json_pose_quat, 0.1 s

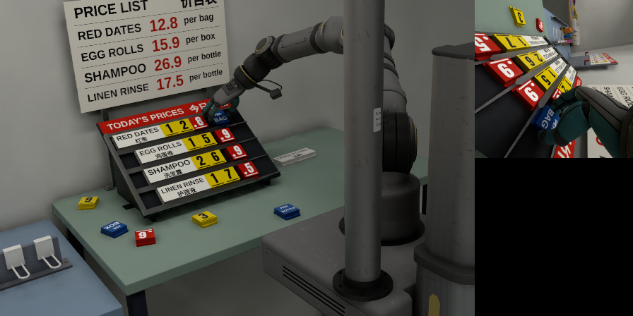R 640 -9 153, 57 0 -82, 0 100 0, 35, tips 12 12 104, 18 60 105, 3 60 105. Base. Camera -640 706 574, 81 -48 -34, -53 -84 -7
{"arm": {"position": [0.640, -0.009, 0.153], "rotation": [0.297, 0.002, 0.955, -0.002], "gripper": 0.035, "thumb": [0.012, 0.012, 0.104], "index": [0.018, 0.060, 0.105], "middle": [0.003, 0.060, 0.105]}, "base": [0.000, 0.000, 0.000]}

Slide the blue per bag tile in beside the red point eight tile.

{"arm": {"position": [0.641, -0.009, 0.156], "rotation": [0.296, -0.003, 0.955, 0.010], "gripper": 0.020, "thumb": [0.013, 0.020, 0.104], "index": [0.018, 0.056, 0.104], "middle": [0.003, 0.057, 0.105]}}
